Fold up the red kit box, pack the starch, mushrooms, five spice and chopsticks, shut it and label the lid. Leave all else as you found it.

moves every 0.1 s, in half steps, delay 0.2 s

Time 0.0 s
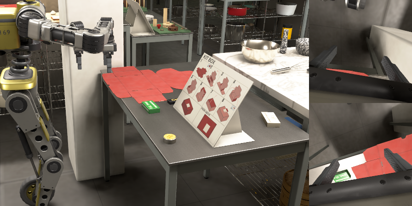C524 R441658716500600500476500597110e436606644 L393679787500600500476500597110e342648831

hold
L503500497500500498500
L513500487494496493500
L530498470487490487500e499524478
L551496453476482477500e495540460
L569490443468476469500e491550445
L579482442465468465500e486554431
L585474451460460462500e483554418
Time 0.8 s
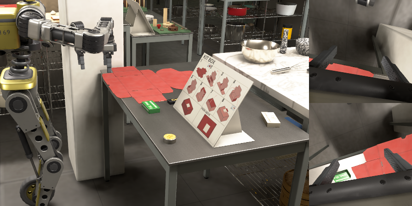C524 R441658715500600500476500597110e436606644 L401678779513598488468516593110e341655824

L586470465460454462500e475552411
L581470485461450464500e472546406
L571472506466448469500e470538406
L555480524471450474500e471528412
L540488532477456481500e473518422
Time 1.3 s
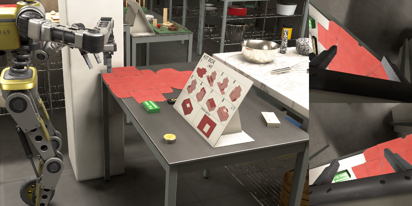C524 R441658715500600500476500597110e436606644 L423671770552580469448558563110e336668800

L525496529485466487500e479512439
L513500522492478492500e484506461
L505500511497488495500
hold
L500500500500500500500
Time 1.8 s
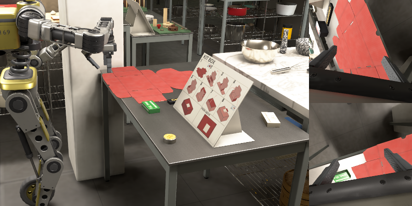C524 R441658715500600500476500597110e436606644 L431669776570567476442573535110e331671787

L500500500
hold
B500500497
B500500491
B500500481
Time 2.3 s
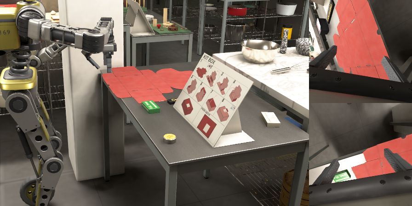C524 R441658715500600500476500597110e435606643 L431669777571567477442574534110e331671787

B500500471
R500500498 L501500498 B500500462
B500500453
B500500445
B500500438
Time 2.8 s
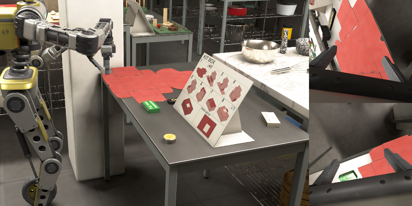C524 R440658705500600500486500599110e426606633 L436669767568567470445574540110e339671787

B500500433
R500500498 B500500427
L500500498 B500500423
B500500420
B500500418
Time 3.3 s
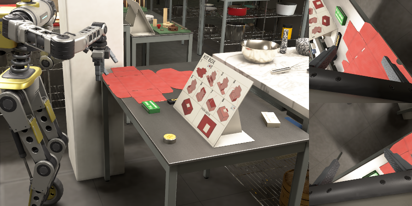C524 R434658681500600500510500599110e401606614 L445669742559567454457574552110e357671785

B500500417
B500500417
B500500419
B500500422
B500500426
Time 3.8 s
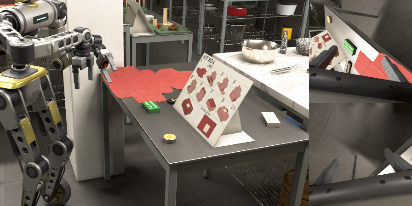C524 R418658655500600500540500592110e366606600 L447669710542567439474574563110e376671777

B500500431
B500500437
B500500444
L500500502 B500500451
B500500459
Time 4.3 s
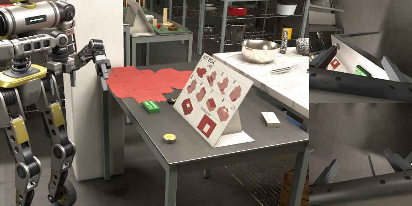C524 R399658637500600500562500579110e336606598 L441669683525567430491574567110e389671767

R502500501 B500500469
B500500479
L502500501 B500500488
B502500497
B509500508
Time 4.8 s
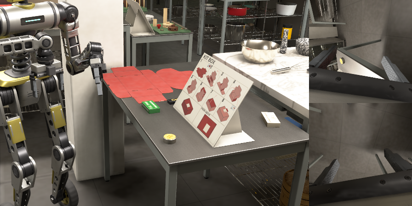C524 R388658631500600500571500570110e323606599 L435669671516567427500574568110e394671762

R502500500 B520500518
L502502500 B532501528
R504502499 B543502537
B552502544
L502502501 B558502550
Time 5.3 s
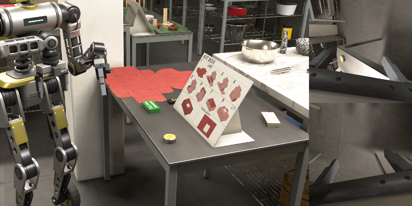C524 R404658626500600500566500575110e342606589 L448669670522567429495574567110e399671757

B563503555
B566504558
R502500501 B567504559
B566503558
B563503555
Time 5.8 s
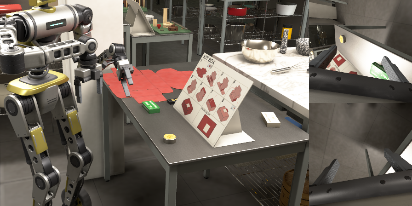C524 R443658620500600500551500586110e394606571 L478669671534567434483574565110e416671747

B558503551
B551503545
B543502538
B533501529
R498500499 B522500519
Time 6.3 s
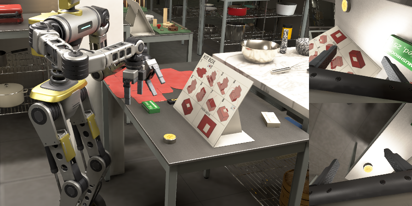C524 R484658621500600500534500594110e443606564 L509669678546567441470574561110e433671742

L498498499 B511500509
B503500505
B499500509
B499500519
B500500528
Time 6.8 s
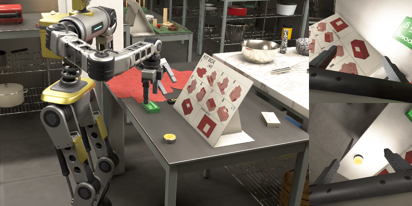C524 R495658623500600500529500596110e454606564 L517669681549567444467574559110e435671741

B501500537
L500500502 B501500545
B501499552
R500500502 B500499559
B500500565
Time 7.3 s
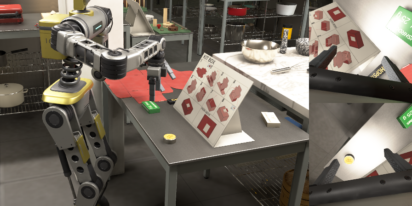C524 R501658634500600500516500599110e470606572 L515669695556567451460574555110e426671744

B500501571
L500500502 B500500575
B500500579
B500500581
B500500583
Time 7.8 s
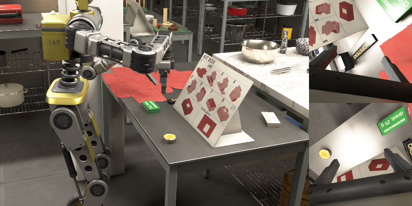C524 R509658659500600500490500600110e495606591 L507669721567567467447574543110e408671746

B500500584
B500500583
B500500582
B500500579
B500500576
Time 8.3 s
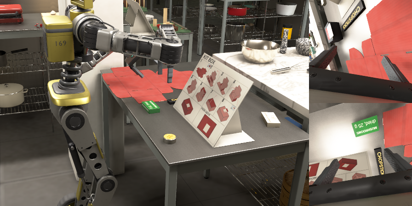C524 R510658690500600500461500592110e518606622 L489669749574567488437574525110e387671742

B500500572
B500500567
B500500561
B500500554
B500500546
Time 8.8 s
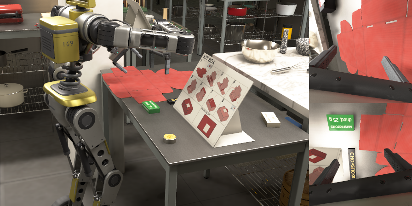C524 R502658719500600500436500577110e528606651 L466669769574567510433574505110e371671734

B500500538
L502500500 B500500530
B500500521
B500500512
R501500498 L501500498
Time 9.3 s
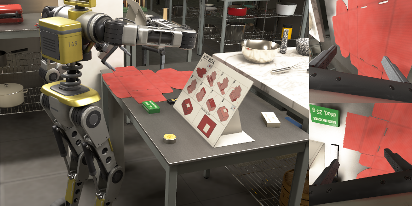C524 R496658730500600500427500568110e531606667 L454669775572567519432574497110e364671729

hold
hold
hold
R494512485498484499500
R491524469496468499495
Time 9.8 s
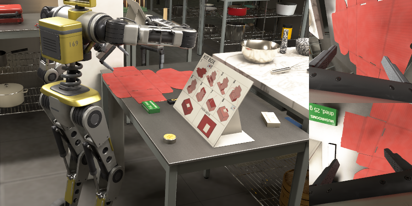C524 R496658731500600500426500567110e531606668 L453669775572567520432574496110e364671728

R491530461494462499500
R492530459494462499496
R494530458494460499500
R494530456494460499497
R495528454494462499500
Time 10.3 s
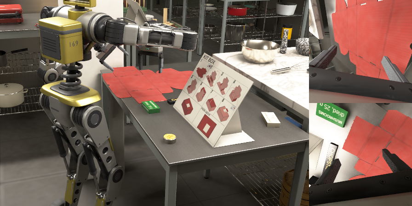C524 R494665722502600496410503543102e532609663 L453669775572567520432574496110e364671728

R495524454494462499500
R497522451494462501500
R499520451494462501495
R498518449492462502500
R500514449492462502497
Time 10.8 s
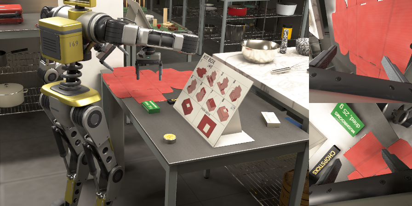C524 R492672710504600492400504508094e533610655 L453669775572567520432574496110e364671728

R502512448494462501500
R502508446494462501497
R504506446493462504500
R506504449493464504500
R505502468497478503500
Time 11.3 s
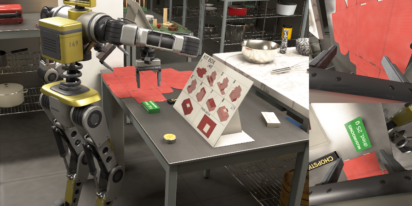C524 R492675696506599487404502472088e533610645 L453669775572567520432574496110e364671728

hold
hold
hold
R503538495
R504574491500502498500
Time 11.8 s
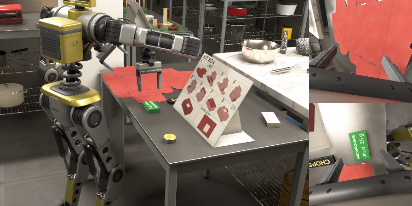C524 R493675690506599486409500459088e532609641 L453669775572567520432574496110e364671728

R505580488
R504568491500502500500
R504558491
R502548491
R501528496
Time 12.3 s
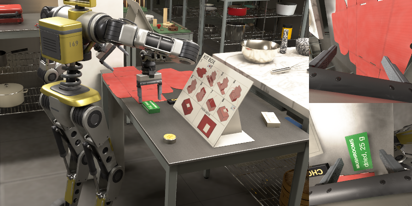C524 R494692688506599485408500461088e531616640 L453669775572567520432574496110e364671728

hold
hold
R500498500500500500460
R502500500500500500460
R502500500500500500460
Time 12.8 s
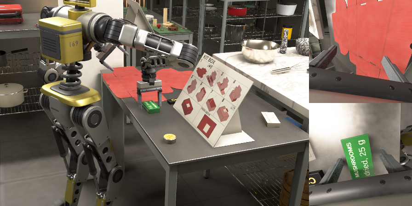C524 R494697687506599486408500461088e530618640 L453669775572567520432574496110e364671728

R500500500500500500490
R500500500500500500490
R500500500500500500490
R500500500500500500490
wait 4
R502478491500508500500
R508460482500516500500
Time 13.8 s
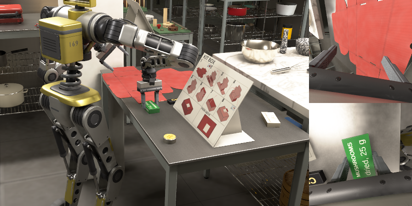C524 R495697687506599486408500461054e530618640 L453669775572567520432574496110e364671728

R519468469500526500500
R531490458500532500500
R538502454500536500500
R543502455500536500500
R545500456500538500500
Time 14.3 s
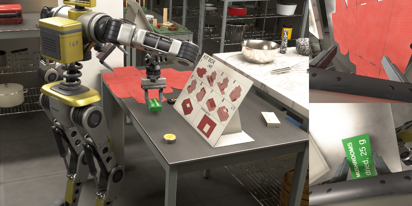C524 R501692678502599485401500484054e529612626 L453669775572567520432574496110e364671728

R545498456500536500500
R541502457500532498500
R535508465500528498500
R522522478500516500500
R508532492500506500516
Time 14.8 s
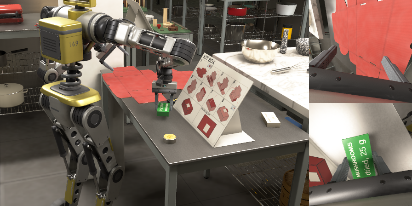C524 R512692667498599485401500515054e523606612 L453669775572567520432574496110e364671728

R500524500
R498510500
hold
R500500500
hold
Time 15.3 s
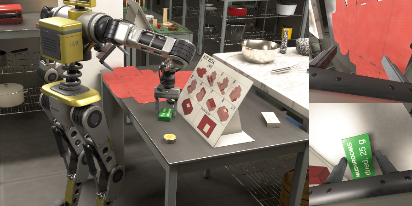C524 R512697666498599485402500518070e523607613 L453669775572567520432574496110e364671728

hold
R502468510502506500500
R505440519503512497496
R506446535509522494500
R509472547510530491497
R511484555512536491500
R511486557514536489497e515502527
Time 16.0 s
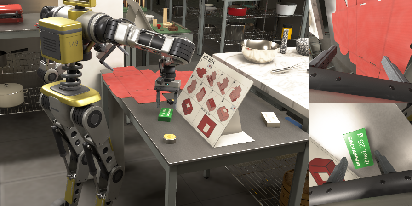C524 R514688672499599489404502529063e523605612 L453669775572567520433574496110e364671728

R511484555514536489500e515500527
R511484553514536490496
R511484553512536491500
R513484554512534489497
R513482554514534489500
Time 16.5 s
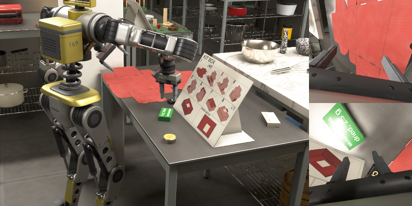C524 R517684686507600500420505560056e527606620 L453669775572567520432574496110e364671728

R512482553514536490497
R512482553514536490500
R512484553514534489496
R512484553514534489500
R512484549512534491500
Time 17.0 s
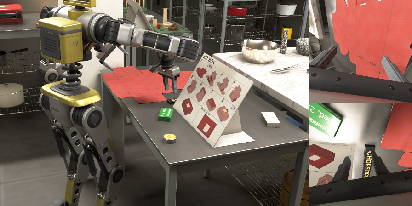C524 R520679701518598508444503583046e530609630 L453669775572567520432574496110e364671728

R507490531507522494500
hold
R502500500
hold
hold
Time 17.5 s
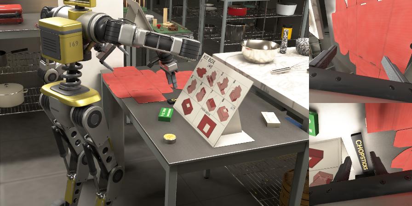C524 R522676709525596510461500592046e532610636 L453669775572567520432574496110e364671728

hold
R513536501
R524572505500502500500
R526580504
R520566506
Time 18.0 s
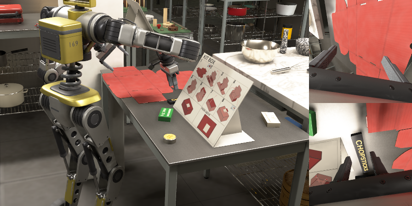C524 R525684709525596510461500592046e531613637 L453669775572567520432574496110e364671728

R515556505
R514548505e499512513
R509528502
R502508501
hold
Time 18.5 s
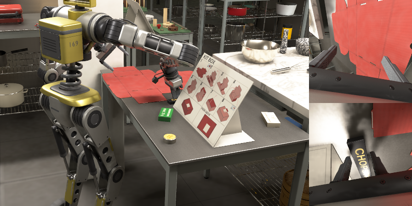C524 R529697710525596510461500592046e531617640 L453669775572567520432574496110e364671728

R500500500500500500460
R500500500500500500460
R500500500500500500467
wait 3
R485456497
R469414497500504502500
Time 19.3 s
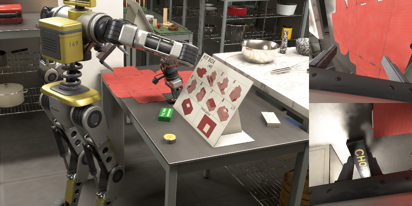C524 R529697710526596510461500592032e531617640 L453669775572567520432574496110e364671728

R453398503499514504500
R445406509494526508500
R440412514492534508500
R436414517491538506500
R434414516491538506500
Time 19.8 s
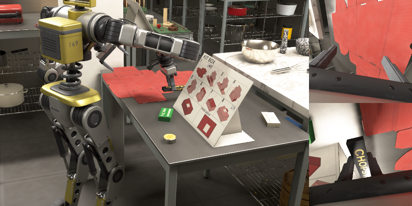C524 R517674712522597504477501597032e532611644 L453669775572567520432574496110e364671728

R434414509491538506500e502472569
R441418487491538504500e503458547
R456430461492538502500e505440513
R490466431492538502500e507448459
R521502409492538502500e504480413
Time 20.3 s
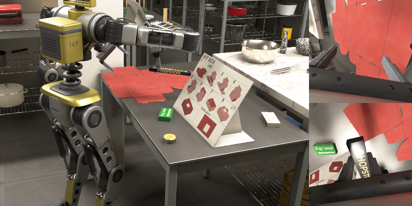C524 R502654712518598491508508599032e533602657 L453669776572567520432574496110e364671728

R540528398494540501500e496504386
R544540399494540499500e487508384
R545542403495538495500
R543544405495536495500
R539548406497538495500
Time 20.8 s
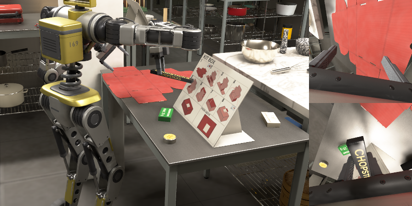C524 R509658687512597480543513589032e531600629 L453669775572567520432574496110e364671729

R539550406496538493500
R537550407498538492500
R533552406500536492500
R529554405500536492500
R525554408502538489500
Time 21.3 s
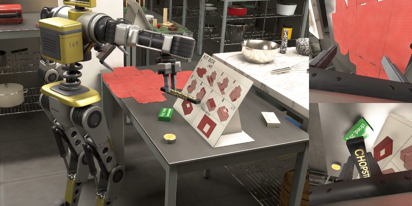C524 R519671662509596474572512569032e518600604 L453669775572567520432574496110e364671729

R518556411504538489500
R513560415504534489500
R505560435504530491500
R500558457504524493500
R499552480
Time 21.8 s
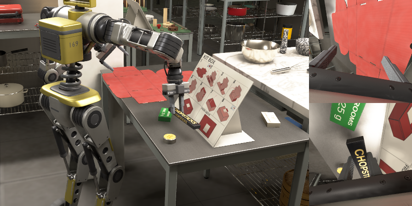C524 R524687638509596473591503542032e507595593 L453669775572567520432574496110e364671729

R501544494500504498516
R500526500
R500508500500500500500
hold
hold
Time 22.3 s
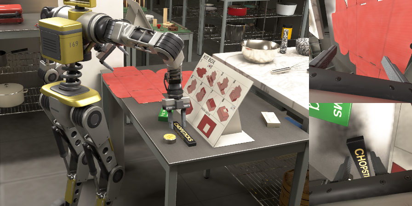C524 R524697634509596474594500534048e510597595 L453669775572567520432574496110e364671729

R500500502
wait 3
L502498501502500500500
L508494506506502499500
L517486519516504498500
L530476530530506497500
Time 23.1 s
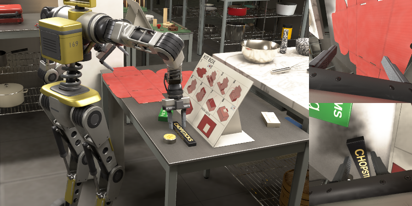C524 R524697635509596474594500534048e510597595 L453668776572566521433574498110e365671729

L543462541544510496500
L553446549559512496500
L564428555571514496500
L572410553585516496500
L577390546598518497500
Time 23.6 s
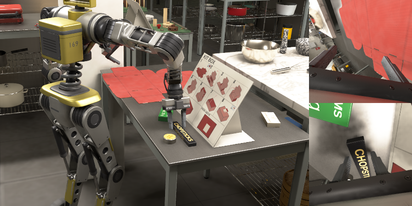C524 R524697635509596474594500534048e510597595 L464659786576553538436571530110e370671739

L582372532611520500500
L583356511624520501500
L583348484636518503500
L579350452645516505500
L574362421654514507500
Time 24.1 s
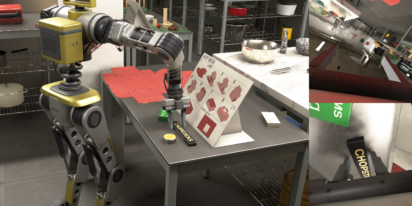C524 R524697635509596474594500534048e510597595 L487622793586497552448497586110e380664759

L568388396660512507500
L560424379662512507500
L552466373664512506500
L544510381662510507500
L536552399658510508500
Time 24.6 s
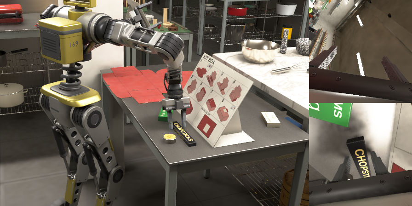C524 R524697635509596474594500534048e510597595 L504597766591458500458410508110e389648778

L525584430653512511500
L515604468643512513500e502422545
L505612505631514514500e502432533
L500612533617514517500e498438527
L492600553603512517500
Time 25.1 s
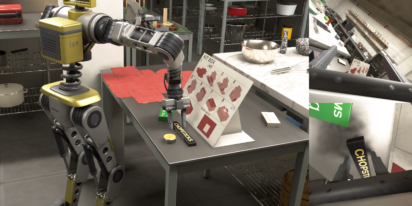C524 R524697635509596474594500534048e510597595 L510619751590501456459468415110e391628791

L487584565589510518500
L483566566572508518500
L483548559555506514500
L486532546538504512500
L492516527520502508500
